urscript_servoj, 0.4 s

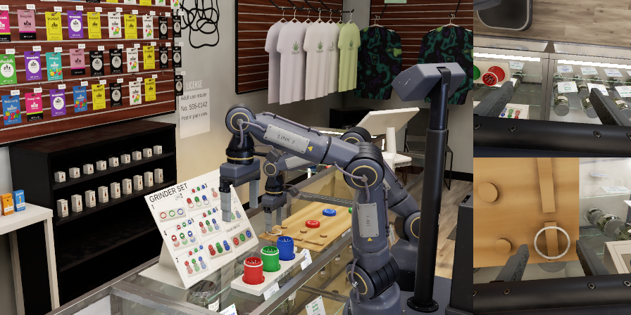R joints -33 45 -33 74 3 68 6, 552 -127 45, 0 0 -100, -1 100 0, 68. L joints -23 0 -46 60 -20 111 -32, 309 472 323, 0 0 -100, 0 100 0, 110. Torso joints 536. Base. Camera -368 1510 748, 54 -81 -23, -83 -55 0
servoj([-0.5759, 0.7933, -0.5829, 1.2975, 0.0591, 1.1910, 0.1027]) # right
rq_move(98) # right
servoj([-0.4047, -0.0024, -0.8062, 1.0393, -0.3480, 1.9406, -0.5552]) # left
rq_move(0) # left
set_torso([0.536])
set_base([0.000, 0.000, 0.0000])

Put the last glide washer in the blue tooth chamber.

servoj([-0.5704, 0.8030, -0.5799, 1.3042, 0.0611, 1.1741, 0.1019]) # right
